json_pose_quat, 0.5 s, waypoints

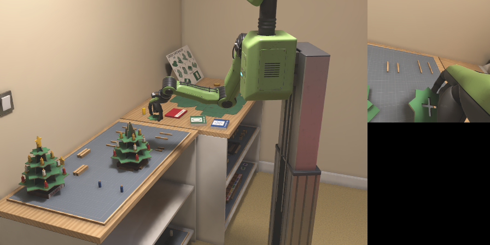R 479 -408 194, 6 2 -100, 46 -89 1, 39, tips 15 10 114, 15 83 114, 7 44 65, -10 42 58. Base. Camera 445 1488 949, -5 -92 -38, -100 6 -1
{"arm": {"position": [0.479, -0.408, 0.194], "rotation": [0.002, -0.971, -0.236, -0.031], "gripper": 0.039, "thumb": [0.015, 0.010, 0.114], "index": [0.015, 0.083, 0.114], "middle": [0.007, 0.044, 0.065], "ring": [-0.010, 0.042, 0.058]}, "base": [0.000, 0.000, 0.000]}

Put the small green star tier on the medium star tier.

{"arm": {"position": [0.465, -0.399, 0.250], "rotation": [0.000, -0.982, -0.188, -0.030], "gripper": 0.024, "thumb": [0.015, 0.016, 0.113], "index": [0.015, 0.077, 0.114], "middle": [0.007, 0.044, 0.064], "ring": [-0.010, 0.041, 0.058]}}
